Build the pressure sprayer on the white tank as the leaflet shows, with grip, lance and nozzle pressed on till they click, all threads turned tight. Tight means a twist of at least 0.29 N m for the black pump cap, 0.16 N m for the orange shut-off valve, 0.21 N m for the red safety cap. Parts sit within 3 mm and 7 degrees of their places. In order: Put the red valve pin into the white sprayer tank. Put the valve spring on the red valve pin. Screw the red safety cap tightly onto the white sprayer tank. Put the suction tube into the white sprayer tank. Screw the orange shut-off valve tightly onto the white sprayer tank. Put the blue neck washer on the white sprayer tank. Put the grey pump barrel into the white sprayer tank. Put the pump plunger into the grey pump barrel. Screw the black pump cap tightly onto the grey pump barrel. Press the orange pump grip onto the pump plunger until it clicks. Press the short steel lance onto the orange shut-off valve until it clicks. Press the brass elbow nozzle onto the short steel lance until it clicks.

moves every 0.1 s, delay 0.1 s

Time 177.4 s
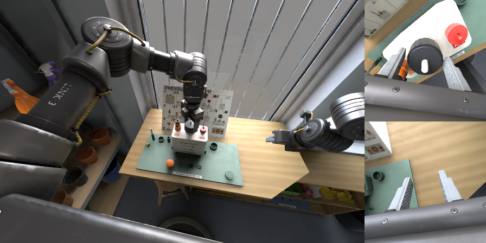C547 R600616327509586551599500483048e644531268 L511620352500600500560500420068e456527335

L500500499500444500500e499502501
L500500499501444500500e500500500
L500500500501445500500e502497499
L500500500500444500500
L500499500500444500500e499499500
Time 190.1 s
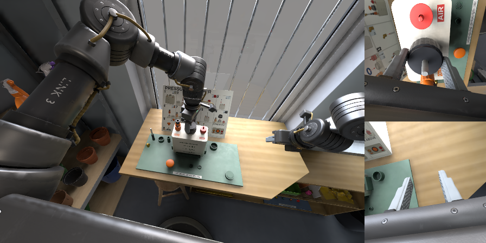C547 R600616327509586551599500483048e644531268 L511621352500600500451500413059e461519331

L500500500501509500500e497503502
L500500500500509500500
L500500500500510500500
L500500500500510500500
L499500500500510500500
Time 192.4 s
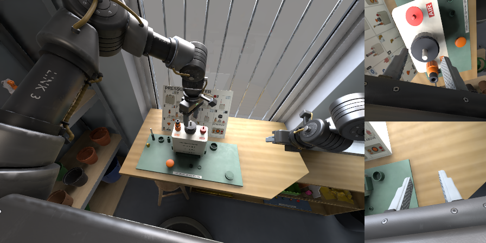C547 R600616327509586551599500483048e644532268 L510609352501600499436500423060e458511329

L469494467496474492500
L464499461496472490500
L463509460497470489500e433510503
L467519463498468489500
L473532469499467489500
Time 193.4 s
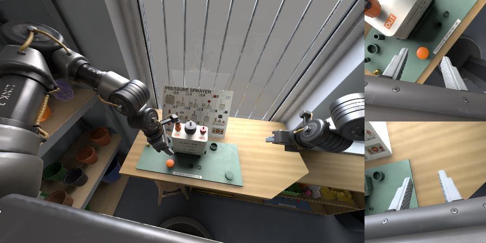C547 R600616327509586551599500483048e644532268 L486628326532594513530503405060e414531335

L491550493503474491500e497561504
L491544494503477492500
L493535496503482494500
L494525497502488496500e493538494
L497513498501493498500e493524496
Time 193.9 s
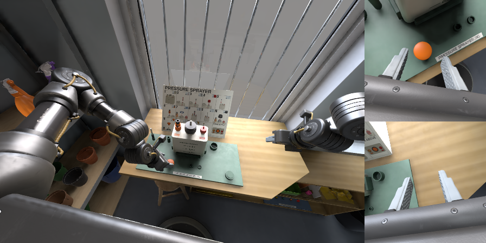C547 R600615327509586551599500483048e644531268 L482651322536588532566500425060e413559338

Le496511497
hold
hold
hold
L503507504
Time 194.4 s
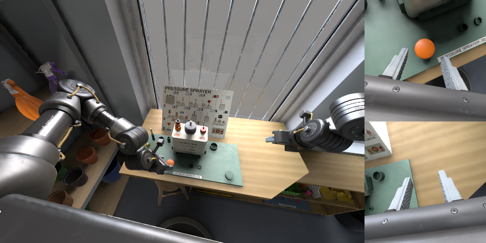C547 R600616327509586551598500483048e644532268 L481655322535587535571500430060e411565337

L506514507501500499500
L508519508
L508519508
L507515507e500513497
L505512505e500509498
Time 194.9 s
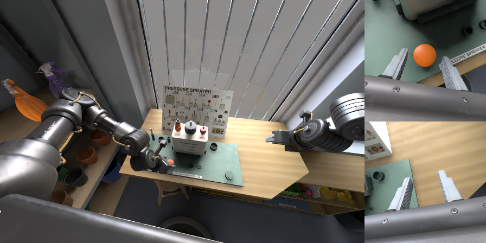C547 R600616327509586551599500483048e644532268 L484661325536586536571500430060e409573334

hold
L501502500
hold
hold
L500500500500501500460
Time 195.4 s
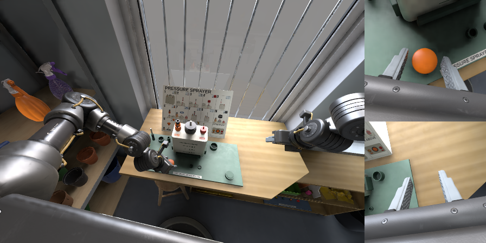C547 R600616327509586551599500483048e644532268 L485664326536586536571500430060e409575334

L500500500500501500460
L500500500500500500460
L499500500500500500460
L499500500501500500490
L500500500500500500490
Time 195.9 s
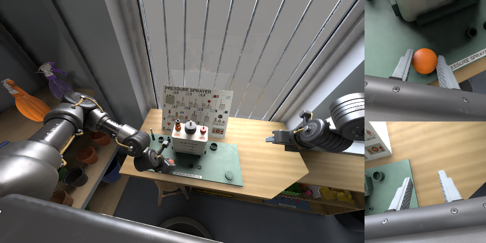C547 R600616327509586551599500483048e644532268 L485664326536586536570500429042e409575334

L500492500500500500490
L500480500
L503466502500499500500
L507457506e529449514
L511452511500498501500
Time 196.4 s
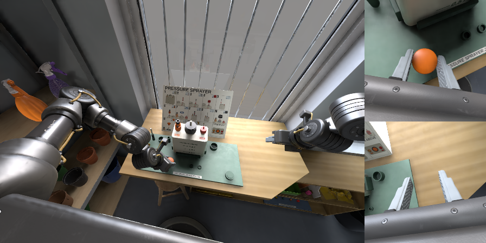C547 R600616327509586551599500483048e644532268 L485657326536586536571500429042e411569336

L512451513500498501500
L513450514500497501500
L513450514
L513450514500498500500e516444493
L513450514500497500500
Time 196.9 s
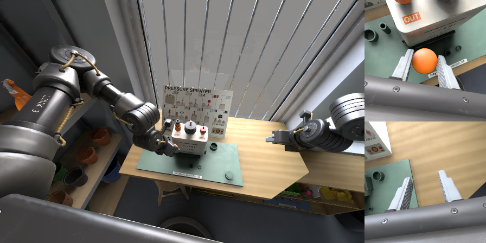C547 R600616327509586551598500483048e644532268 L491632333535586537573500432042e424540339

L515451515500497500500
L518454517
L522459522500498500500
L526466528500497500500
L529474531e518484494
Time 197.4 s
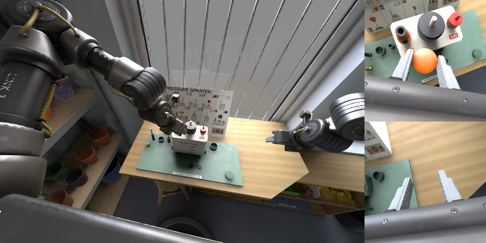C547 R600616327509586551598500483048e644532268 L500609341533586539576500435042e428518334

L529482530500498500500e519491497
L522492523
L512505512
L503511503
hold
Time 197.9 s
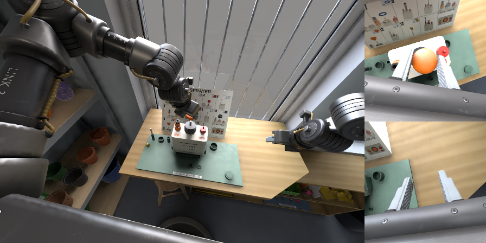C547 R599616327509586551599500483048e643531268 L511602353531587539578500437042e435514333

hold
L500500500
hold
hold
L499501500
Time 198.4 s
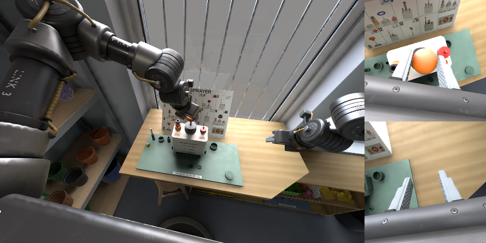C547 R600616327509586551598500483048e644532268 L512604353532586539578500437042e436516334

L499502501
L500504501
L500505500
L500505500
L500505500
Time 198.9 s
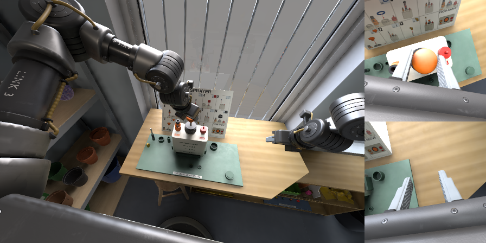C547 R600616327509586551598500483048e644532268 L512605354532586539578500437042e436517334

L500505500
L500506500
L500506500
L500505500
L500505500
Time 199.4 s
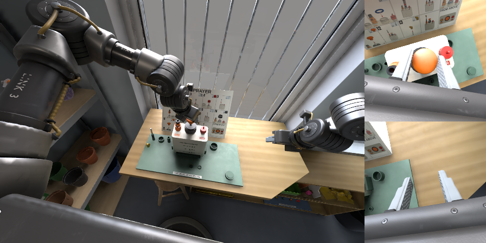C547 R600616327509586551598500483048e644532268 L512608354532586539578500437042e436519335

L499505499
L499506499
L499509500500500500500
L499511501
L499513500
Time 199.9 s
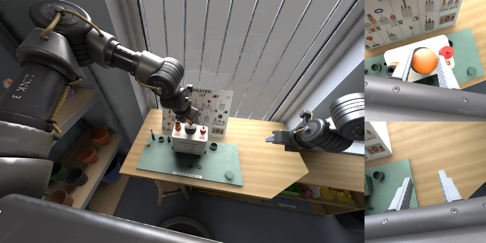C547 R600616327509586551599500483048e644532268 L512609354532586541578500437042e436520336

L499514500
L500501501499500500500
hold
hold
hold
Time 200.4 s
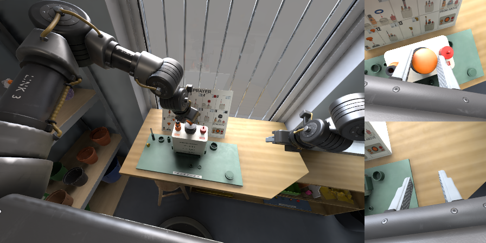C547 R600616327509586551599500483048e644532268 L512609354533585541578500437042e436521335

L499501499500500501500
hold
L499501500499500501514
hold
L499501499
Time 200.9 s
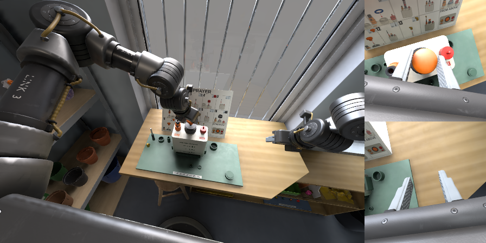C547 R600616327509586551599500483048e644532268 L512609354532586540578500437042e436521335

L500500499
L500498498
L496488494
L488479490500500500474
L474483491500499500500
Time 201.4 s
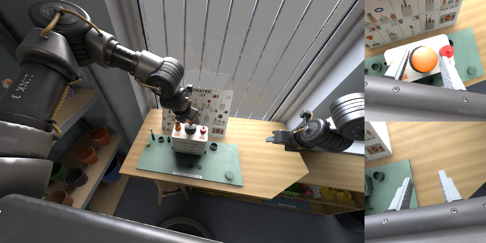C547 R600616327509586551598500483048e644531268 L511608353532586540578500437056e436519335

L460495494500498500500
L451508499500497500500e456506497
L449515502500497499500e453512496
L448520503500497500500e450517495
L450520503501497500500e449520492
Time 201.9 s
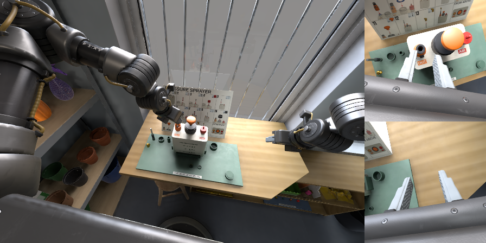C547 R600616327509586551599500483048e644532268 L492607351531586541580500440030e417518332

L450519503e447523488
L449520503500497500500e445525484
L449521504500497500500e446526480
L452525504500497500500e450528478
L459531508501497500500e457532479
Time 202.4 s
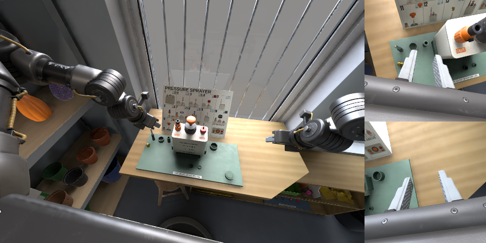C547 R600616327509586551599500483048e644532268 L466617353529585543583500444030e391530326

L467539511501497500500e470535485
L480545514501497500500
L491548516501497500500
L498546515501497499500
L501540514501497499500
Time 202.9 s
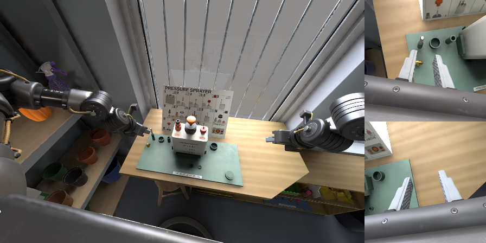C547 R600616327509586551599500483048e644532268 L452637359527585546586501448030e378548321

L502530510
L503521507e508511506
L502510503e506504503
L501503502e501500502
Le500502499
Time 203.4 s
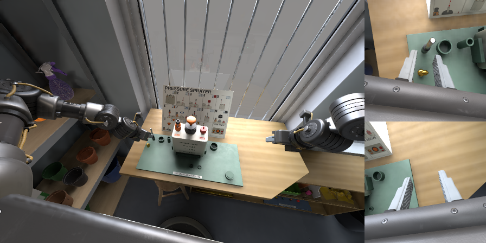C547 R600616327509586551598500483048e644532268 L452651363526584547587501450030e381557323

hold
hold
hold
L503507504
L506514508
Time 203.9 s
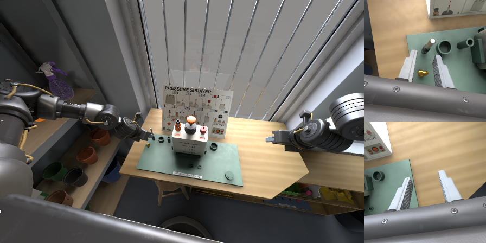C547 R600616327509586551599500483048e644532268 L452651364526584547587500450030e381557323

L507519511500499500500
L507518511501499499500
L506515509
L504511507
L502506503
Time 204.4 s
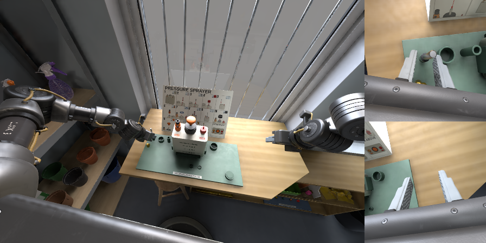C547 R600616327509586551599500483048e644532268 L455659368527584548587500451030e385563325

L501502501
hold
hold
L500500500500500500470
hold
hold
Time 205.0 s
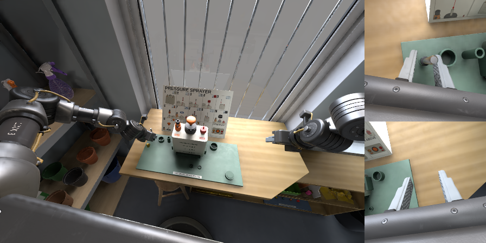C547 R600616327509586551599500483048e644532268 L456661369527584548587500451025e386565326

hold
hold
hold
L500492499
L500479499
L502466499e497477500
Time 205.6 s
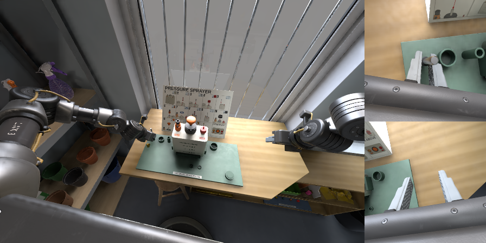C547 R600616327509586551599500483048e644532268 L456660369527584548587500451013e386564326

L507458498e500469504
L514454496
L522453494500501500500
L527453492
L528453491
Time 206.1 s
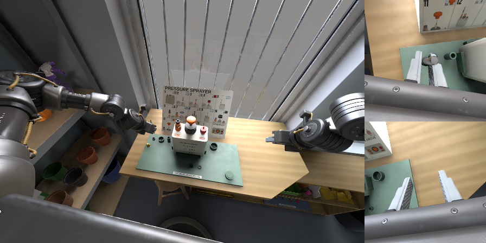C547 R600616327509586551599500483048e644532268 L461640368527583548587500451014e387551327

L528454492499501501500e527461510
L528454492e529458508
L529453492500501500500e530458505
L528454491500501500500
L529455491
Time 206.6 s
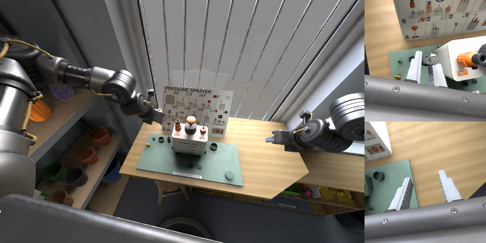C547 R600616327509586551598500483048e644532268 L475617363528583547586500449013e400532331

L531457490500501500500
L534468489
L537484488500501500500
L531500491500501500500
L518512495e522503506
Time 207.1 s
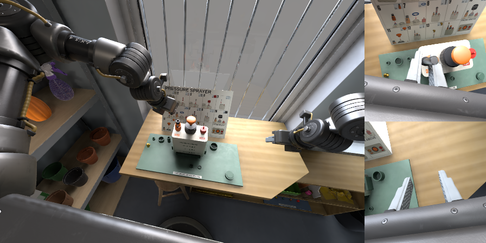C547 R600616327509586551598500483048e644532268 L491599358529583547585500448013e416517331

L505514499
L499508500
hold
hold
hold
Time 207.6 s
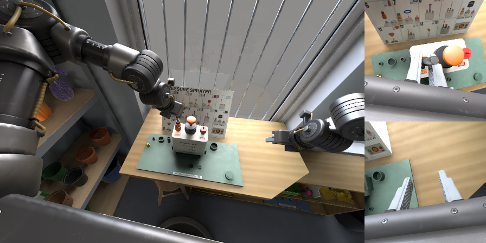C547 R600616327509586551599500483048e644532268 L496603356529583547585500448013e422518333

hold
hold
L500500500
L501501501
L501503501
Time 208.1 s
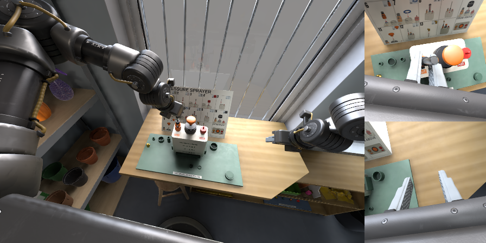C547 R600616327509586551599500483048e644532268 L496603356529583547585500447013e421518333

L501505501500500501500
L500506500
L500506500
L499505500
L500506500
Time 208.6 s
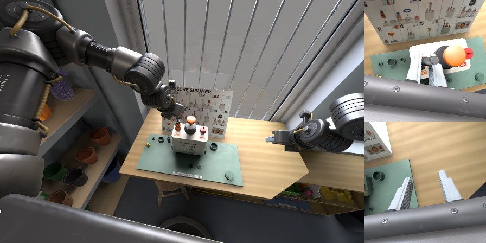C547 R600616327509586551599500483048e644532268 L496605357528584547585501447013e422520334

L500506500
L500506500
L500505500
L500505500
L500505500
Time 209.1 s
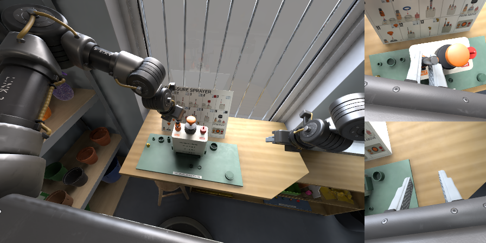C547 R600616327509586551599500483048e644532268 L496608357528584547585501447013e423522335

L500508500
L500510500
L500512500
L500513500
L500501501500500500500
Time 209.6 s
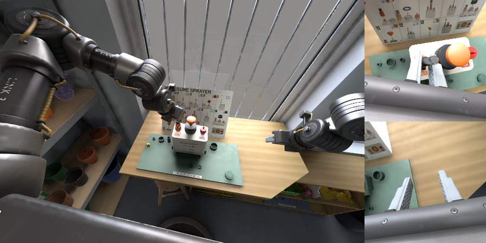C547 R600616327509586551599500483048e644532269 L496608357529583548585501448013e423523336

hold
hold
L500501500499500500500
hold
hold
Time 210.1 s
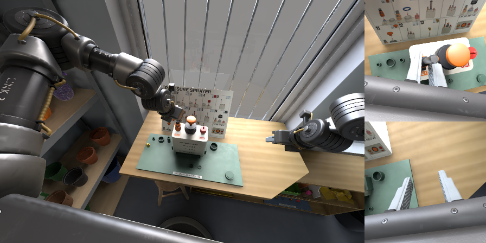C547 R600616327509586551599500483048e644532268 L496608357529583548585500448013e422523335

L500501500499500501514
hold
hold
hold
hold
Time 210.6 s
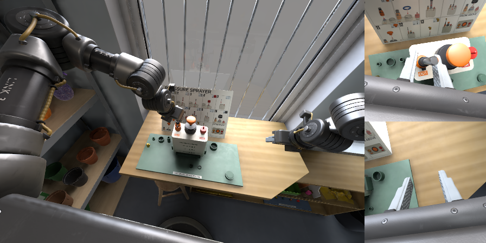C547 R600616327509586551599500483048e644532268 L496609357528584547585500448027e423523335

L498492495
L494480489500500500507
L485475483500496500500
L475479480499488500500
L466498483497477500500
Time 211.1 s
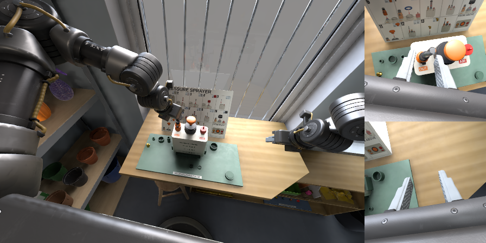C547 R600616327509586551599500483048e644532268 L493603353528584547586500449034e421517332

L460521490495467501500e523492500
L457537495495461501500e531504506
L456542496495459501500e536503505
L458542496495459501500e530510507
L460542496495458500500e521521510
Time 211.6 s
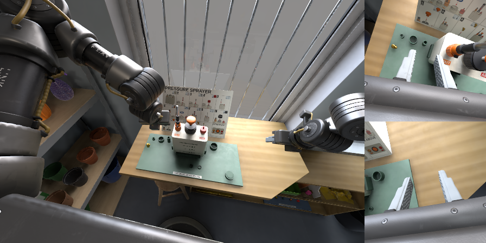C547 R600616327509586551598500483048e644532268 L474612348500587549600498502034e430514332

L464544498495458499500e509534513
L468547503496458499500e503538513
L474549508496459498500e498542512
L479550511497459497500
L484547512497462497500
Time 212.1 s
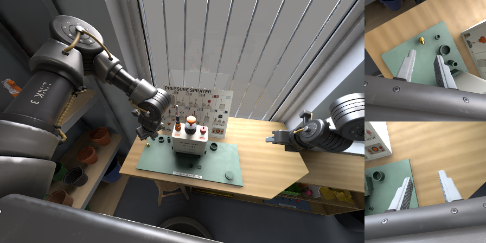C547 R600616327509586551599500483048e644532268 L457635349471591530573500569034e435530338

L487543511498465497500
L490535510498472497500
L493526508499479498500
L497515505500488499500
L499506501500495499500
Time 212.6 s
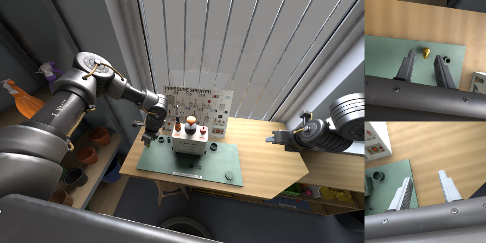C547 R600616327509586551599500483048e644532268 L450655354465593508525501597034e432548341

hold
hold
hold
L498508502
L495515502501500500500
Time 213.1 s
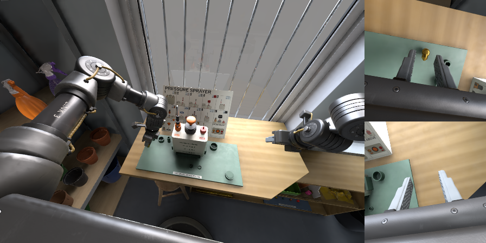C547 R600616327509586551599500483048e644532268 L450657355465594506520501598034e432550341

L493520502
L493520502501501500500e493520499
L495518502e494521499
L496513501e492516498
L498506501
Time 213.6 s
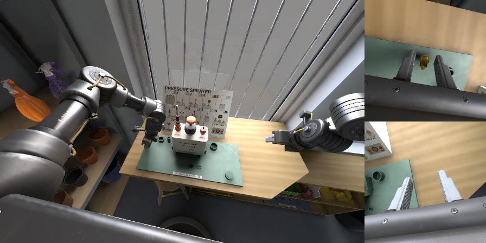C547 R600616327509586551599500483048e644532268 L447666356465593507521500598034e430558340

L499502500
hold
hold
hold
L500500500500500500466
hold
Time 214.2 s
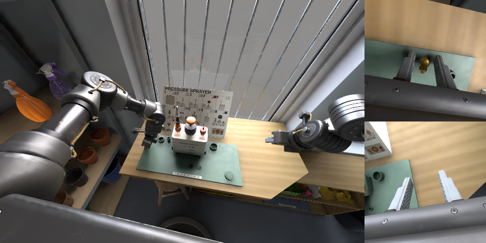C547 R600617327509586551599500483048e644532268 L447668356465593508521500598034e429561340

L500500500
hold
hold
hold
L500492500
L500478500500501500500
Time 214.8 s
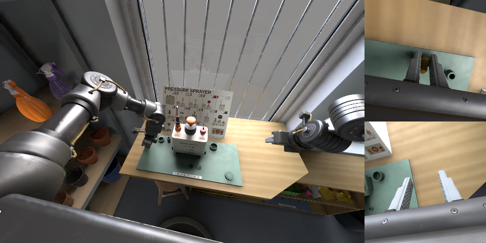C547 R600617327509586551599500483048e644532268 L447668356465593508521500598016e429561340

L505463501500510500500
L512455502500526500500
L519451503500540500500e498456498
L523450503500547500500e496452495
L525450503500550501500
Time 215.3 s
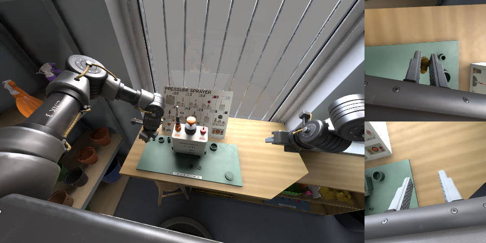C547 R600617327509586551598500483048e644532268 L451650357470593519551499586016e427546340

L526449503500551500500
L526450502499552500500
L525451501499551500500
L526450501500552500500e469468483
L527449500500552500500e469470481
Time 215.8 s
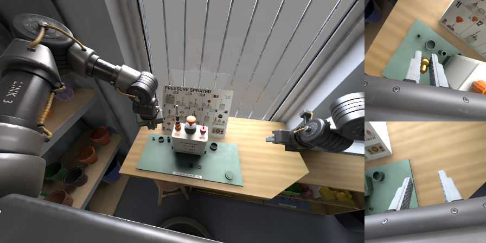C547 R600616327509586551599500483048e644531268 L464624358495593535599500514016e418524335

L528449499500552500500e470474481
L526450498499552500500e474480482
L526450498499552500500e481481484
L525450498500551500500e490481486
L527453497500551500500e502482491
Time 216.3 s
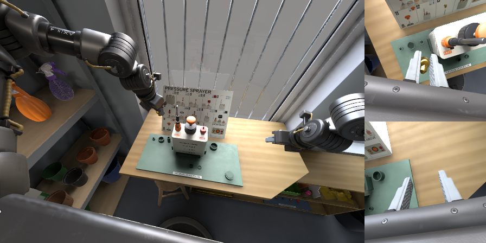C547 R600616327509586551599500483048e644532268 L478599357524594525571501430016e405512326

L530461496500550500500e515484497
L534474496499547500500e527488503
L535488497499541500500e536493507
L529502498500529500500
L516513500500515500500
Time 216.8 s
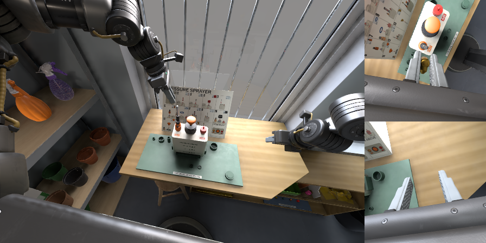C547 R600616327509586551598500483048e644532268 L493582355535594499496500400016e414505325

L505514500
L499508499500501499500
hold
L499500500
hold
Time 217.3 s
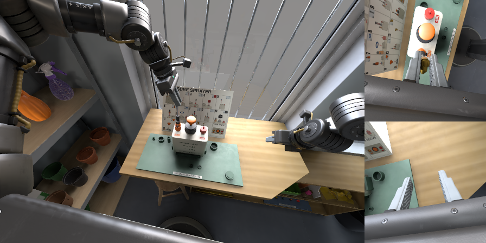C547 R600616327509586551599500483048e644532268 L497586355535593494482500402016e419507327

hold
L500501500500497500500
L500502500500494500500
L500504500
L500505500500498500500
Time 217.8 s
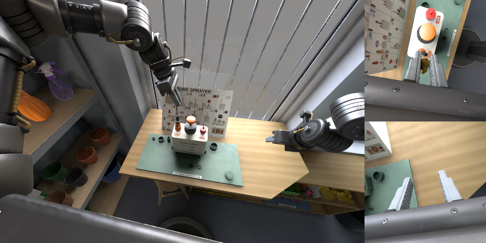C547 R600616327509586551599500483048e644532268 L497586355535594495486500401016e418507327

L500505500
L500505500
L500506500
L500507500
L500508500
